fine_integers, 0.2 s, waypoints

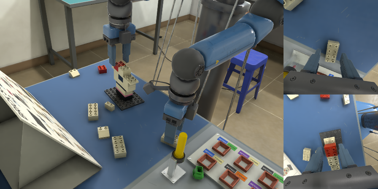R 311 -112 136, 0 0 -100, -98 17 0, 42. L 353 187 46, 0 0 -100, -96 -29 0, 52. Base. Camera 785 457 539, -58 -55 -59, -72 69 7
31123,-11184,13581,-20155,24039,36,4208,35330,18737,4574,-25255,18683,3,5197,0,0,0

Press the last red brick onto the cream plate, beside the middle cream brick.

30242,-14560,13357,-19733,24387,36,5208,35322,18722,4573,-25252,18680,0,5197,-4,3,0
